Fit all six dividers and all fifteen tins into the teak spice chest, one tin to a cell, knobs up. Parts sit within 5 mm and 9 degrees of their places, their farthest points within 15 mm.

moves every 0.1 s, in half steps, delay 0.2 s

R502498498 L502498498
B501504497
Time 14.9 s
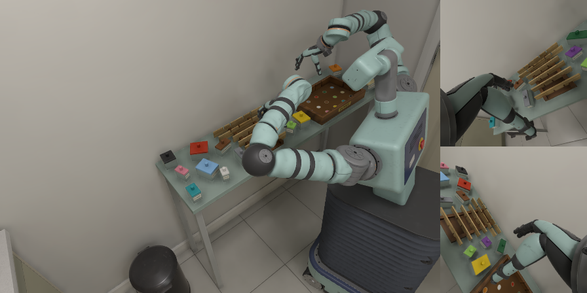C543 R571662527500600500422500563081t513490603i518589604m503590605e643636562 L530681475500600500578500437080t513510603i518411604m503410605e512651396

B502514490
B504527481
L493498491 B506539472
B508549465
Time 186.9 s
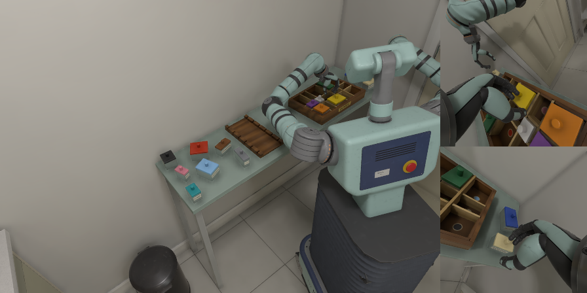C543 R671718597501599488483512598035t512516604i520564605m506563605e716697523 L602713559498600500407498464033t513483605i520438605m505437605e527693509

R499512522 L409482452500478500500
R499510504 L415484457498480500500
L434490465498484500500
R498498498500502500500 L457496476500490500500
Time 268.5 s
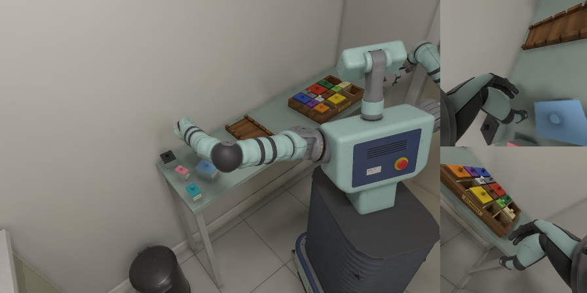C543 R674709562500600500441500581036t513515604i520564606m505563606e726713503 L446720481501599489506489401035t512485604i520437605m505437605e488657407

L437504454498496502500e488512513
L452506466498496502500
L474506481
L493506493
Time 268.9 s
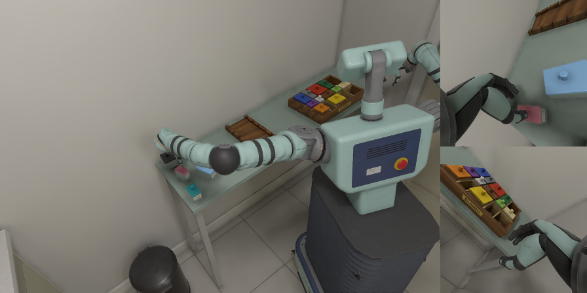C543 R674709562500600500441500581036t513515604i520564606m505563606e726713503 L431721470502599489509489401035t512485604i520437605m505437605e486660408

hold
hold
L502498498
hold
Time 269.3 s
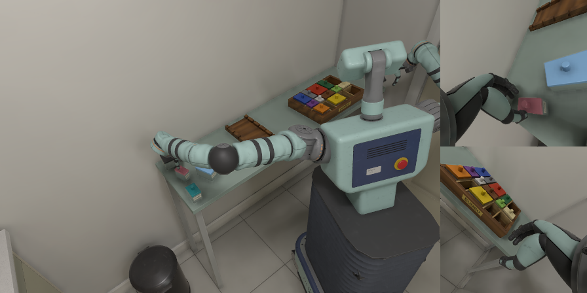C543 R674709562500600500441500581036t513515604i520564606m505563606e726713503 L430722470501599488509488401035t512485604i520437605m505437605e486661409

hold
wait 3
L506496501
hold
hold
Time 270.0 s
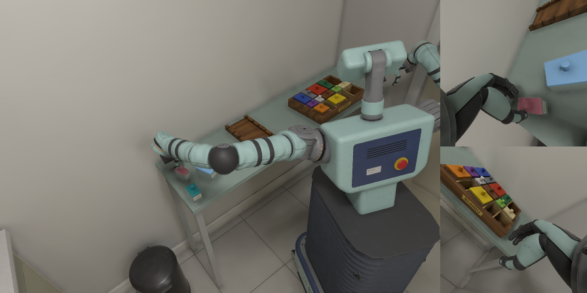C543 R674709562500600500441500581036t513515604i520564606m505563606e726713503 L430723470501599488509488401035t512485604i520437605m505437605e486660409

hold
L502508498t501495500i500504500m500504500
L504518497t501489500i500509500m500510500
L504520497t500488500i500511500m500512500
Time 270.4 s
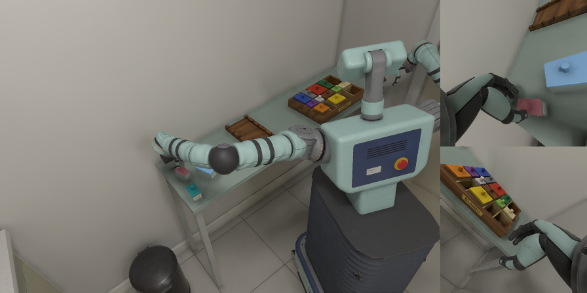C543 R674709562500600500441500581036t513515604i520564606m505563606e726713503 L431723470501599488510488401035t512485604i520437605m505437605e486661409

L504518499t500492500i500509500m501508500
L504510499t500497499i499501500m500502499
L502504498t501492498i499503499m500504498
Lt501489497i499505499m500505498
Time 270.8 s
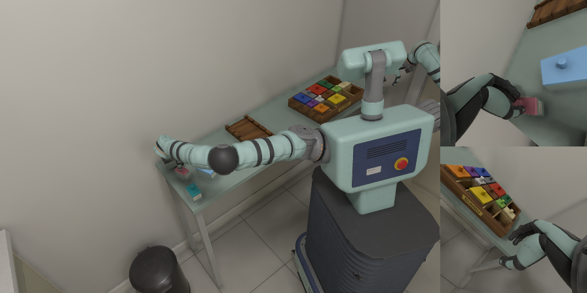C543 R674709562500600500441500581036t513515604i520564606m505563606e726713503 L431728470501599488509488401013t513474604i520448605m505448605e486661409

Lt501490497
L500496498
Lt500491497i499505498m500504498
hold
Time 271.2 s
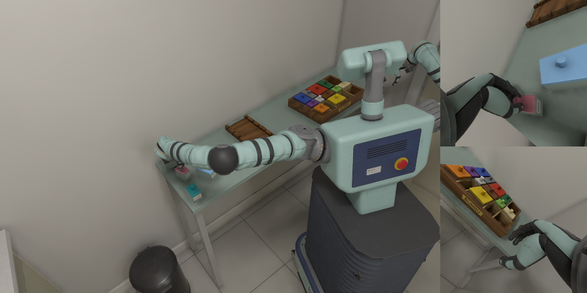C543 R674709562500600500441500581036t513515604i520564606m505563606e726713503 L431728470501599488509488401008t513470603i520449605m505450604e486661409

hold
Lm499504499
L502494498498500502500
L502492498
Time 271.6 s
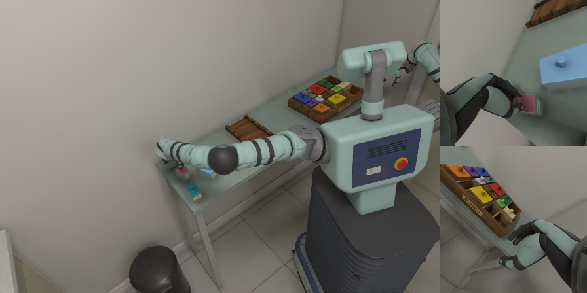C543 R674709562500600500441500581036t513515604i520564606m505563606e726713503 L431728470501599488509488401007t513470603i520449605m506450604e486661409

L502488498500500500500
L502472498
L504454501
L517432506
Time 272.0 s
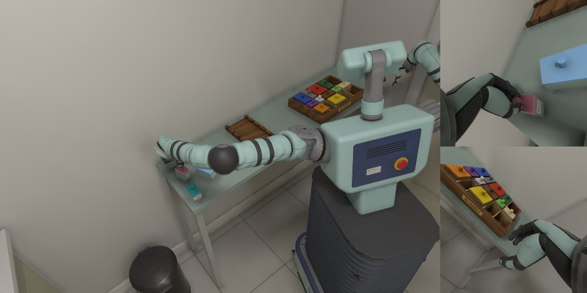C543 R674709562500600500441500581036t513515604i520564606m505563606e726713503 L431727470501599488509488401007t513469603i520449605m505451604e486661408

L534418514500502500500
L557426525502504500500
L576442534502504498500
L588464539502504498500
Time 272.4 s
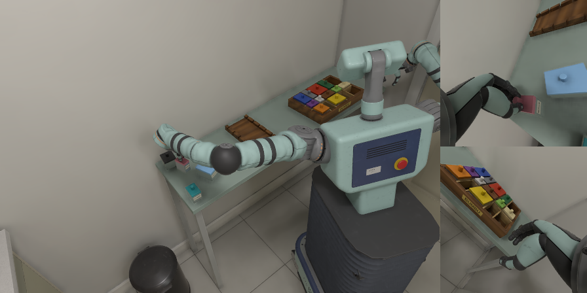C543 R674709562500600500441500581036t513515604i520564606m505563606e726713503 L437712473500599488509488401007t513469603i520449605m505451604e490657405

L593482544502504498500
L597492545502506498500e509494493
L599496545502506498500e504496499
L597496545502504498500e499492506
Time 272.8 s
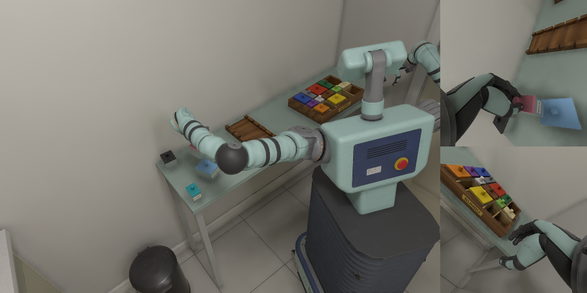C543 R674709562500600500441500581036t513515604i520564606m505563606e726713503 L456705482500599489506489401007t513469603i520449605m505451604e493654402

L597496545502504498500
L597496547502506498500
L597496547504506499500
L597496547504506499500
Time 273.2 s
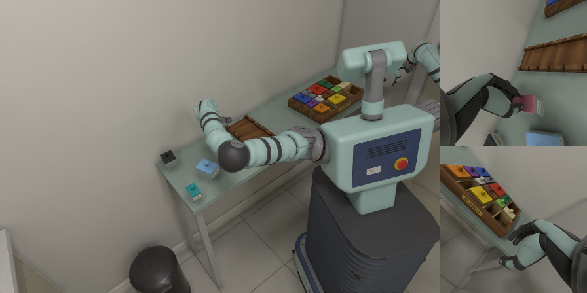C543 R674709562500600500441500581036t513515604i520564606m505563606e726713503 L477705493499599490502490401007t513469603i520449605m505451604e493651404

L597496545502506498500
L597496545502504498500t502492497m500504498e467508554
L597496545502504496500e461518566
L597494545502506498500
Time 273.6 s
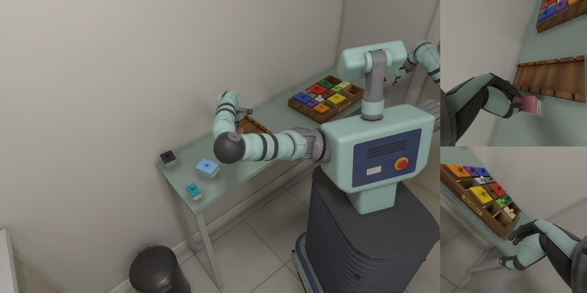C543 R674709562500600500441500581036t513515604i520564606m505563606e726713503 L498705503499600491498491400007t513469603i520449605m505451604e488651413

L597496545502506498500
L597496545504504499500
L595496544504504499500
L595494544502506498500
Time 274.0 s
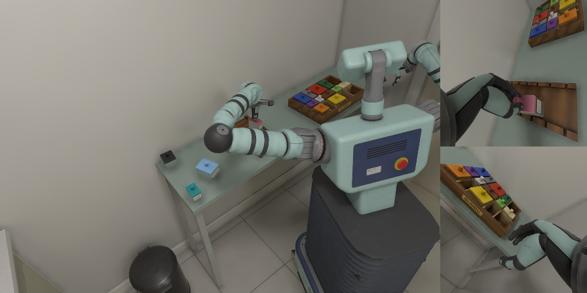C543 R674709562500600500441500581036t513515604i520564606m505563606e726713503 L520704514499600492494492400007t514469603i520448605m505451604e479658434

L595494544502504498500e508542646
L597496545502504498500e525526638
L597496543502506498500
L595494542502506498500
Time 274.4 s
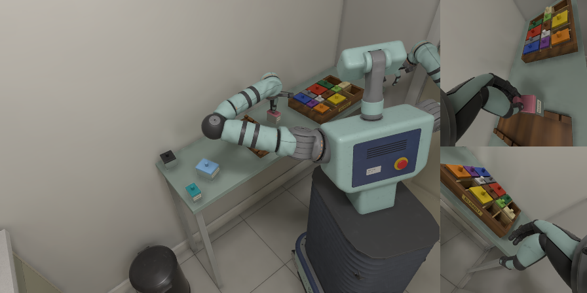C543 R674709562500600500441500581036t513515604i520564606m505563606e726713503 L541704525499600494491494401007t514469603i520448605m505451604e479667466

L595494542502504498500
L595496544502504498500
L595496544502504498500t500493498i499506498
L595496544504506499500
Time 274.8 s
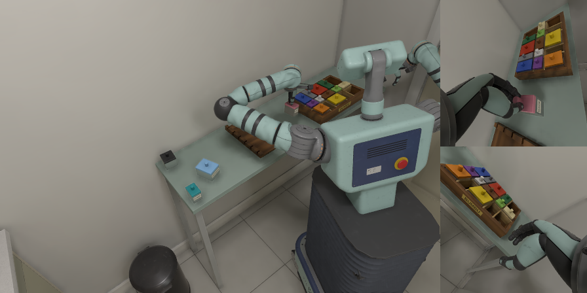C543 R675709562500600500441500581036t513515604i520564606m505563606e726713503 L562703536499600495487495401007t514469603i520448605m505451604e492668491

L593496542
L591496542502504498500
L591498542502506496500e584516553
L585504541e579524544
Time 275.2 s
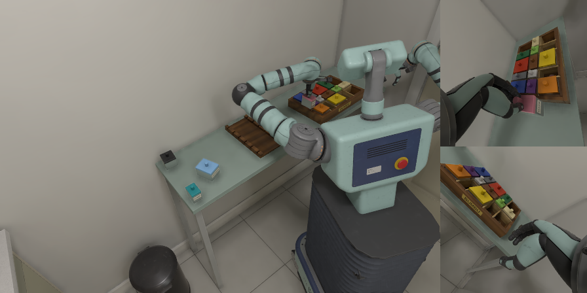C543 R675709562500600500441500581036t513515604i520564606m505563606e726713503 L584703546498600496484496401007t513470603i520449605m505451604e511667507

L576512538502504498500
L561526530502504498500
L546536522
L523534511
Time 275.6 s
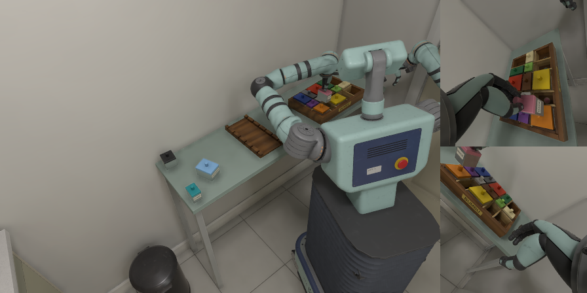C543 R675709562500600500441500581036t513515604i520564606m505563606e726712503 L603705555498600497480497402007t513470603i520449605m505451604e528671515

L504526502502502498500
L496512499
hold
hold
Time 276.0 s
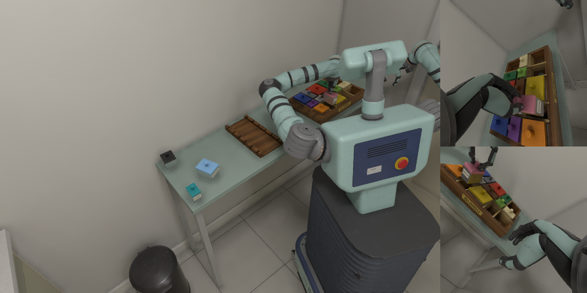C543 R675709562500600500441500581036t513515604i520564606m505563606e726712503 L608712558499600498479498402007t513470603i520449605m505451604e531675516

hold
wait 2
L494498497
hold
hold
